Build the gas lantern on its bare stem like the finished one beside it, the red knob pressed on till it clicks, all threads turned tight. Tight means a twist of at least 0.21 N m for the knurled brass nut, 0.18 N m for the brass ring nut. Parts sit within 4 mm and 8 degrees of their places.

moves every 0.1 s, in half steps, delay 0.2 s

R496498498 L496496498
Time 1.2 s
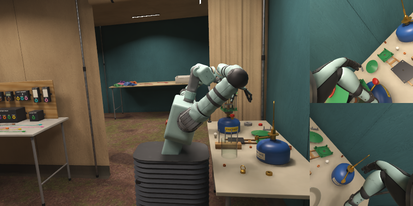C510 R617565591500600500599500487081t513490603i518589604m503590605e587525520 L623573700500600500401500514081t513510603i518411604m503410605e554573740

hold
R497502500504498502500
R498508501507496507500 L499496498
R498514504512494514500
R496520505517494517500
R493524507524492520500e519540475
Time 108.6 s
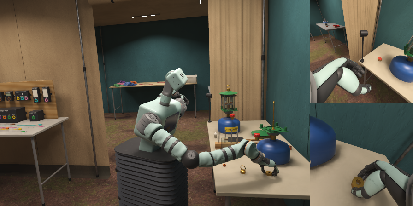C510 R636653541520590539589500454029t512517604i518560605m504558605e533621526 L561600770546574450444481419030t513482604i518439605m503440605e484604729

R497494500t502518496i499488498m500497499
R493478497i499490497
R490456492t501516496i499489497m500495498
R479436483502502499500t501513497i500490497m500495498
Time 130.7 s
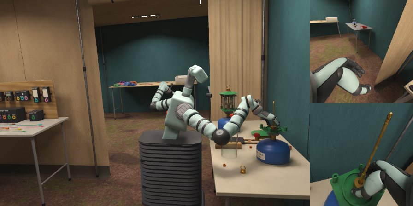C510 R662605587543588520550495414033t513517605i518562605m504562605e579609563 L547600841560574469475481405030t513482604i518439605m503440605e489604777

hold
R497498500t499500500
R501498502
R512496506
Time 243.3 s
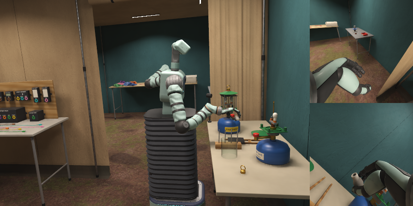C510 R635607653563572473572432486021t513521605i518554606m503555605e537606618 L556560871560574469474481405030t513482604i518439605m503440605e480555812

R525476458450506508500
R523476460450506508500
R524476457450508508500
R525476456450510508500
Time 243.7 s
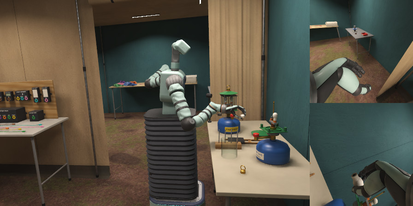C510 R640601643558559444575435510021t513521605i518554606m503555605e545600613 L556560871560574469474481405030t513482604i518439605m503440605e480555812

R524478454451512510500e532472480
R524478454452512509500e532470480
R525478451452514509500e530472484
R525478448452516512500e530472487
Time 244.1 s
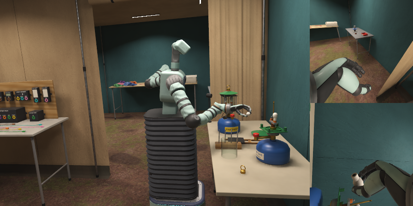C510 R645596632549536421581448527021t513521605i518554606m503555605e552594608 L556560871560574469474481405030t513482604i518439605m503440605e480555812

R525480448453518513500e529472489
R527478447455518512500
R527478445455520512500
R528478442455522512500
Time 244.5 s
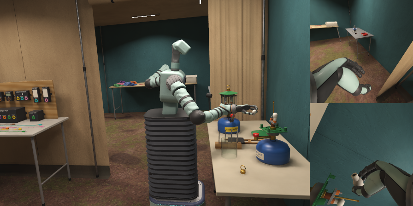C510 R651590620536508407589466532021t513521605i518554606m503555605e559588606 L556560871560574469474481405030t513482604i518439605m503440605e480555812

R530478438458522513500
R530478435459524514500
R529480433460526513500
R528486439471522511500
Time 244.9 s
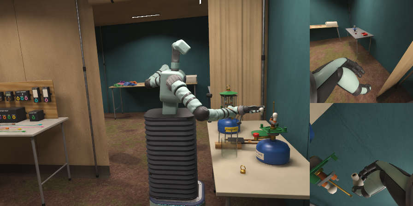C510 R657585607521478405596485525021t513521605i518554606m503555605e565582605 L556560871560574469474481405030t513482604i518439605m503440605e480555812

R523494450480516509500e524480503
R513500466e514484500
R506506481498502501500
R501504492
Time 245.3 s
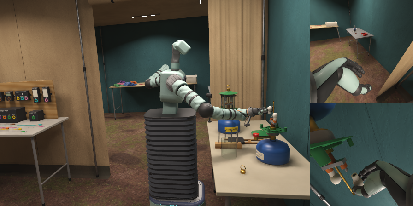C510 R662582595509459409599496512020t513521605i518554606m503555605e570579606 L556560871560574469474481405030t513482604i518439605m503440605e480555812

R500500497
Ri499494498m501499500
hold
hold
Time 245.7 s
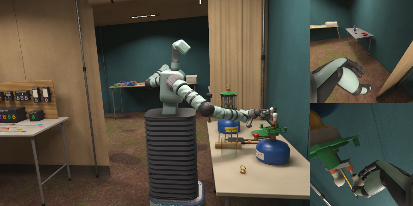C510 R663584593509459409599497511021t513521605i518554606m503555605e571578607 L556560871560574469474481405030t513482604i518439605m503440605e480555812

hold
R497498500
R496496501
R496496501
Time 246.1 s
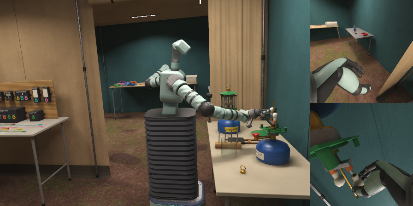C510 R663584593509459409599497511021t513521605i517554605m504555605e571579606 L556560871560574469474481405030t513482604i518439605m503440605e480555812

hold
hold
hold
R499502498497498500500
R498506497
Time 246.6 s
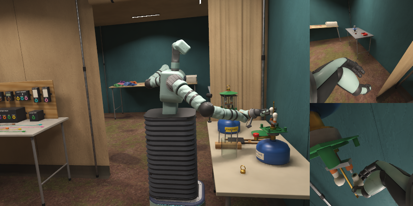C510 R663584593509459409599497511021t513521605i517554605m504555605e570579606 L556560871560574469474481405030t513482604i518439605m503440605e480555812

R498508497497500500500
R499508498
R499506498
R499506498
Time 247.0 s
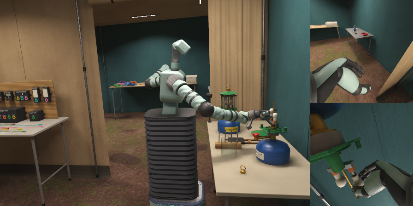C510 R663586593509457410599497512021t513521605i517554605m504555605e570579607 L556560871560574469474481405030t513482604i518439605m503440605e480555812

R498506501
R498506501
R497506500
R496506498
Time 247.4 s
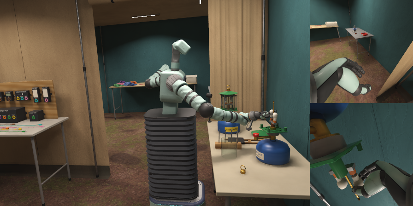C510 R663587593509457410599497512021t513521605i517554605m504555605e570580608 L556560871560574469474481405030t513482604i518439605m503440605e480555812

R497504500
hold
R499498498
hold
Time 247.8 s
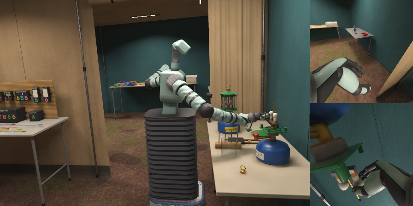C510 R662589593509457410599497512021t513521605i517554605m504555605e570581608 L556560871560574469474481405030t513482604i518439605m503440605e480555812

Rt502508499i500495499m499498500
hold
hold
Rt501504499i500497499m500499499
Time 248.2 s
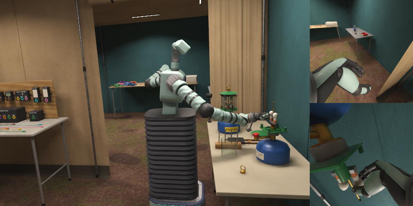C510 R662589593509457410599497512021t513521605i517554606m503555606e570581608 L556560871560574469474481405030t513482604i518439605m503440605e480555812

Rt500500499i500499500m501500500
Rt500499500i500501500m501501500
Rt500499500i500502500m500502500
Rt500498500i500502500m500503500
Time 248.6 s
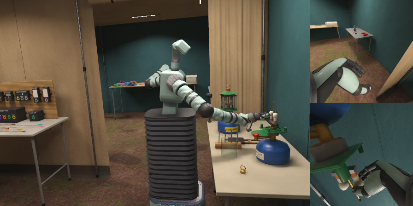C510 R662589593509457410599497512023t513520605i518555606m504555606e570581608 L556560871560574469474481405030t513482604i518439605m503440605e480555812

Rt500497500i500503500m500503500
Rt500494500i500508500m500507500
Rt500496500
hold
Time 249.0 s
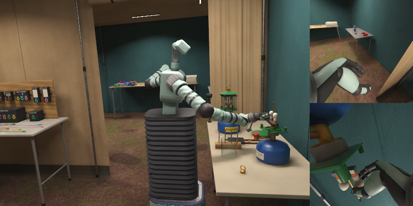C510 R662589593509457410599497512030t512517605i518559606m504560606e570581608 L556560871560574469474481405030t513482604i518439605m503440605e480555812

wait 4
R498498501
hold
R498498501
R498494504
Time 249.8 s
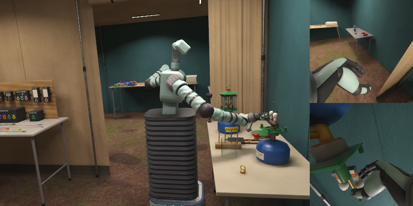C510 R662589593510457410599497512037t512515605i518564606m504564606e570581608 L556560871560574469474481405030t513482604i518439605m503440605e480555812

R498488511
R497480519
R496472529
R495466535
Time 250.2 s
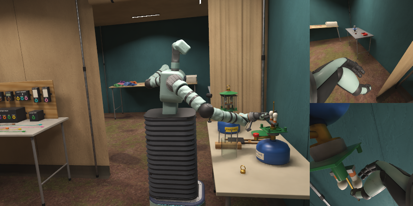C510 R662588595509457410599497512037t512515605i518564606m504564606e570581608 L556560871560574469474481405030t513482604i518439605m503440605e480555812

R495462538
R495464538
R496470532
R496478522
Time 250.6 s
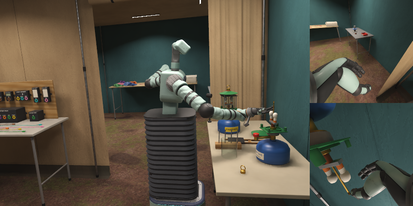C510 R661580603510457410599497512037t512515605i518564606m504564606e571581608 L556560871560574469474481405030t513482604i518439605m503440605e480555812

R498486514
R499490508e507494500
hold
hold
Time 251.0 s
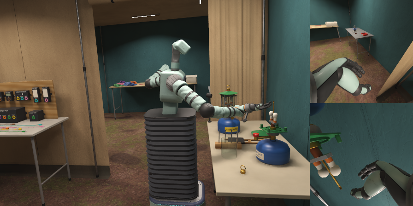C510 R661577607510457410599497512037t512515605i518564606m504564606e572580609 L556560871560574469474481405030t513482604i518439605m503440605e480555812

hold
Ri500502500
Rt500490501i500513499m500507500
Rt499473498i500530494m500521498
Rt500461489i500536489m500537491
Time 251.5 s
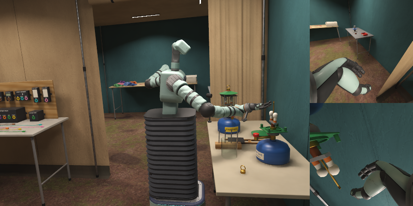C510 R661576608509457410599497512041t512513605i518567606m504565606e572580609 L556560871560574469474481405030t513482604i518439605m503440605e480555812

Rt499465484i500532485m500535488
Ri500520488m500527487
Rt500490491
Rt501496496
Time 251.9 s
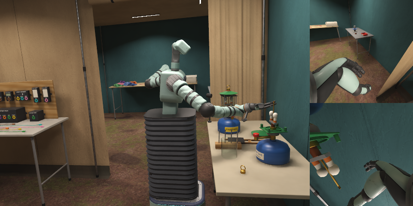C510 R661576608509457410599497512081t511472593i518607592m503605595e572580609 L556560871560574469474481405030t513482604i518439605m503440605e480555812

hold
R491494497t501504504i500495504m500495504
R477488494
R462492490510500500500i500495504m500495504
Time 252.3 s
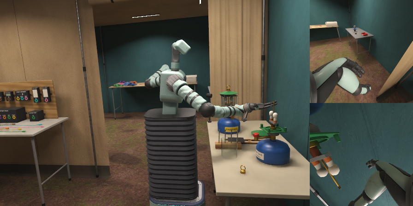C510 R660576607509457410599497512081t512469590i518609590m503610592e571580608 L556560871560574469474481405030t513482604i518439605m503440605e480555812

R450508488526502502500t500503502i500496504m500496503
R446520486538504503500
R445526484548506503500t500502502
R449526482553506502500t500502502e456526496
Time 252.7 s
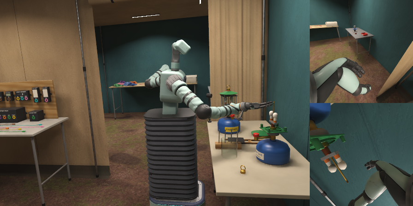C510 R650578605509474404599496511081t513474594i518604596m503604597e563583604 L556560871560574469474481405030t513482604i518439605m503440605e480555812

R452524480554504504500t500501500i500497501m500498501e457520494
R454520476554504504500t500499499i500499500m500499500e458520495
R457520474553506502500t500501500e457520498
R459520470553506502500t500500501m500501500e459516497
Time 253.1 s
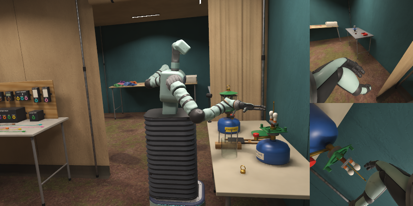C510 R639586600506515401600496506081t513475595i518601597m503602597e553588603 L556560871560574469474481405030t513482604i518439605m503440605e480555812

R461520469554506501500e458512495
R461520469554506501500t500501500e458510495
R461520471553506499500t500501500
R461522476553504499500
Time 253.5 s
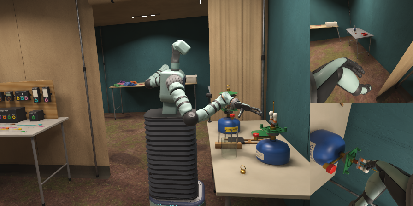C510 R630592594502554416600496500081t513476596i518602596m503603597e543591602 L556560871560574469474481405030t513482604i518439605m503440605e480555812

R460526481553504499500
R460528491553504499500
R460530501553504499500
R462530509553506499500
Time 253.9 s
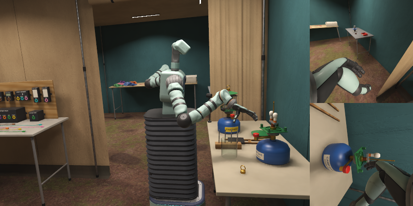C510 R621599591501583444600496496081t513477596i518602596m503603597e533593602 L556560871560574469474481405030t513482604i518439605m503440605e480555812

R465532517555506498500
R468534525555504498500
R469534529554504497500
R470536531554504497500
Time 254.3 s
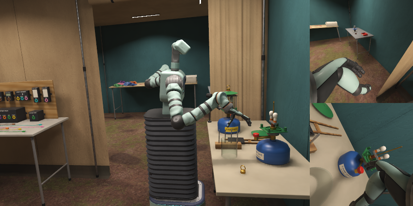C510 R613607596501598483600498491081t513477596i518602596m503603597e524596604 L556560871560574469474481405030t513482604i518439605m503440605e480555812

R470538531552504498500
R472540529547504497500e465524534
R477540523537502496500e472526537
R484536519525502497500
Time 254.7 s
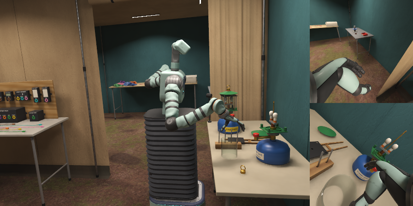C510 R606616604503598522599499487081t513477596i518602596m503603597e516600610 L556560871560574469474481405030t513482604i518439605m503440605e480555812

R491526511
R496516505503500500500
R500510503
hold
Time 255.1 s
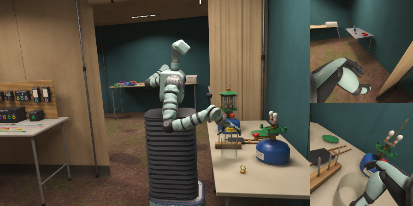C510 R604622607505594533599500486081t513477596i518602596m503603597e512603615 L556560871560574469474481405030t513482604i518439605m503440605e480555812

R502498499
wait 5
R503500500
hold
hold
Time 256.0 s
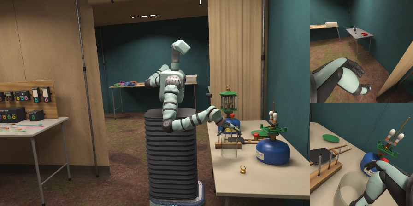C510 R604623607505594533599500486081t513477596i518602596m503603597e513603615 L556560871560574469474481405030t513482604i518439605m503440605e480555812

hold
R502506499
R502516499
R502524499498500501500
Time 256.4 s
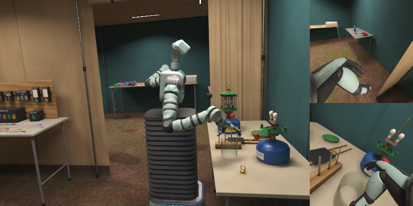C510 R604624607505594533599500487081t513477596i518602596m503603597e513604616 L556560871560574469474481405030t513482604i518439605m503440605e480555812

R499526498
R500520500
R502512499
R502506499
